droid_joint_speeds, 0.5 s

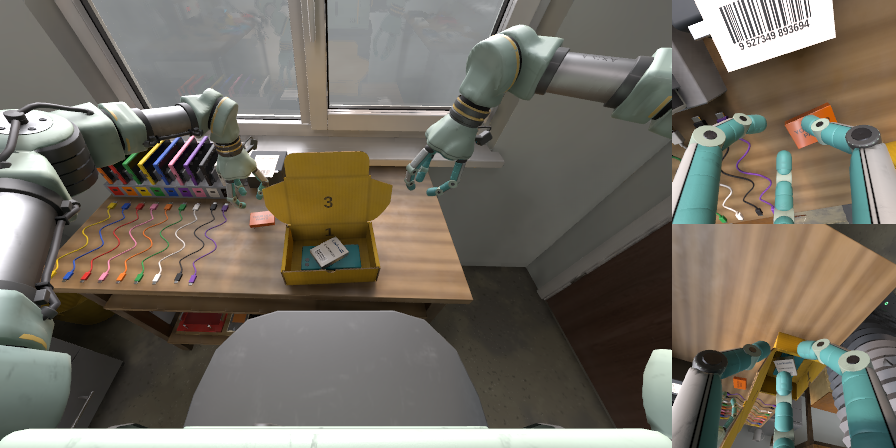R joints 111 42 -106 93 -93 92 30, 524 -190 187, -1 24 -97, -99 15 5, 34, tips 0 -25 147, 22 12 146, -21 13 147. L joints 97 31 -111 67 -105 91 -71, 614 250 64, 0 0 -100, 21 -98 0, 43, tips 0 29 147, 25 -15 147, -26 -15 147. Torso joints 244. Base. Head 0 49. Camera 105 0 536, 65 0 -76, 0 -100 0

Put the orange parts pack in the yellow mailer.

[0.00, 0.00, 0.00, 0.00, 0.00, 0.00, 0.00, 0.76, 0.000, 0.000, 0.000, 0.000, 0.000, 0.000, 0.000, 0.000, 0.000, -0.06, 0.00, 0.02, 0.31, -0.09, -0.11, 0.30, 0.42, 0.000, 0.035, 0.000, 0.030, -0.018, 0.000, -0.030, -0.018, 0.000, 0.000, 0.000, 0.000, 0.000, 0.00, 0.00]
